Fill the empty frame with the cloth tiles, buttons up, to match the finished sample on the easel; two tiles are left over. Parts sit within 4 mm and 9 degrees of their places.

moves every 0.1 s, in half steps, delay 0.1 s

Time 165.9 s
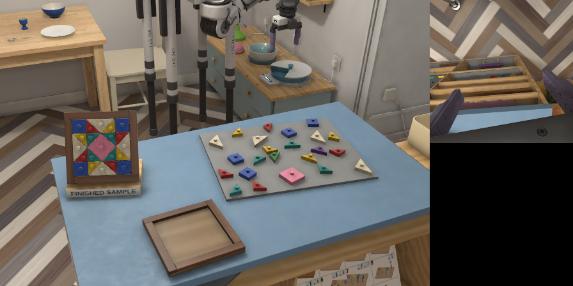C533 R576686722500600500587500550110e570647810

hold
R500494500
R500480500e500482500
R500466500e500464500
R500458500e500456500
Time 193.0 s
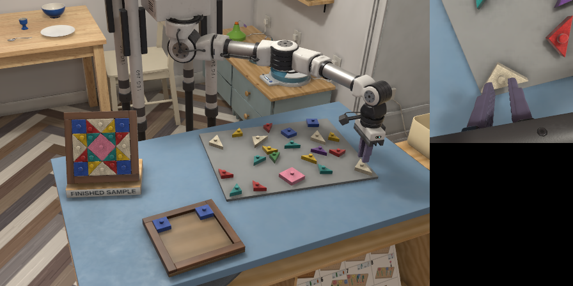C533 R623719567500600500482500598020e563660635

R500502500
hold
hold
R499512498
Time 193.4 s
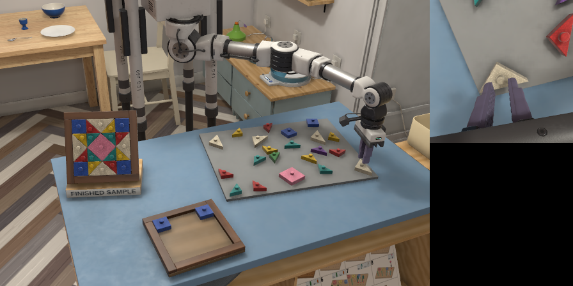C533 R623719567500600500482500598020e563660635

R497526497
R497526497
R499516498
R500508500
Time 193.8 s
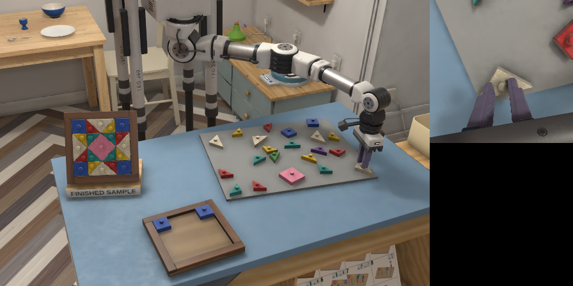C533 R622724567500600500482500598020e563662635

hold
hold
R500500500500500500480
hold
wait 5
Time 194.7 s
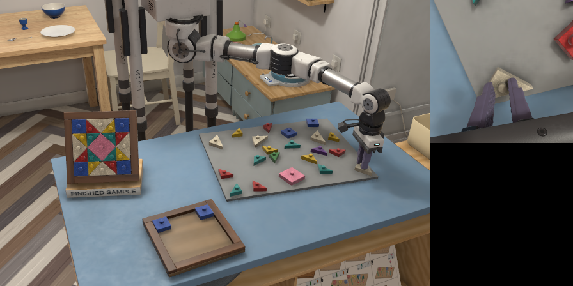C533 R622724567500600500482500598018e563663635

hold
hold
hold
R497480500
R493460498
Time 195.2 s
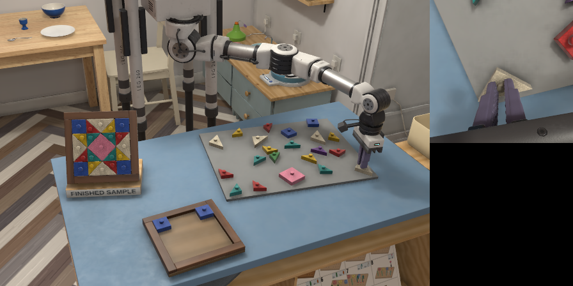C533 R622724567500600500482500598010e563662635

R475454489
R454460479500498500500
R423472468501490502500
R400482459501480502500
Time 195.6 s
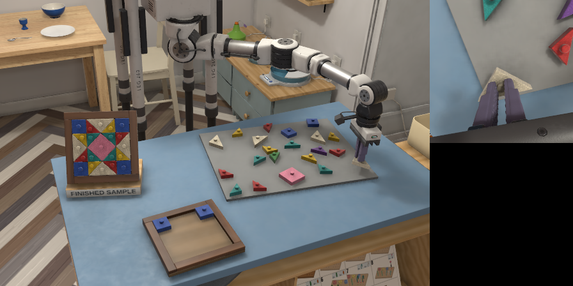C533 R617716564501600500481500598010e564658638

R389492452500468500500
R385496450498458501500
R384498449498450501500e497502487
R384498449500448500500
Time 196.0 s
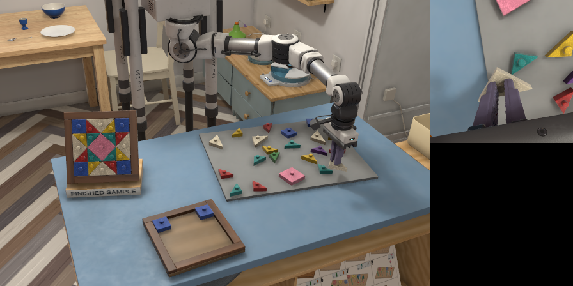C533 R594713555501600500460500592010e564655640

R384500449500446500500
R382500450498446501500
R384498452498446501500
R385498450500446500500
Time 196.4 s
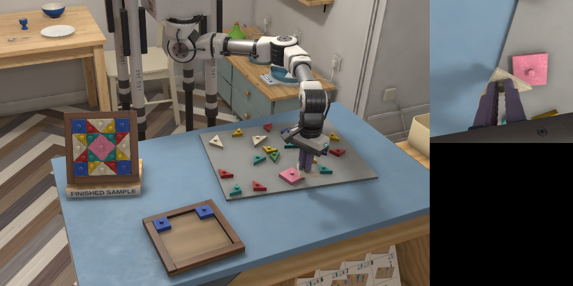C533 R568713544501600500427500569010e562655634

R385500450500446500500
R385500450500446500500
R385500450498446501500
R385500450498446501500
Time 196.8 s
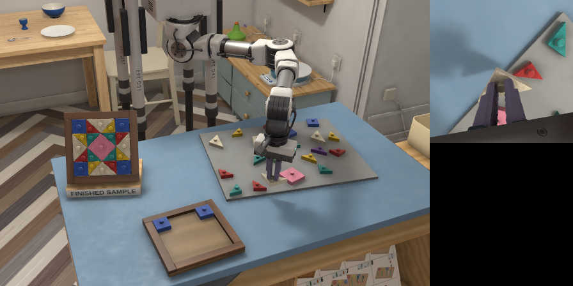C533 R540712531500600500404500529010e555653619

R385500450500448500500
R384498449500448500500
R384500449500448500500
R385500450499452498500
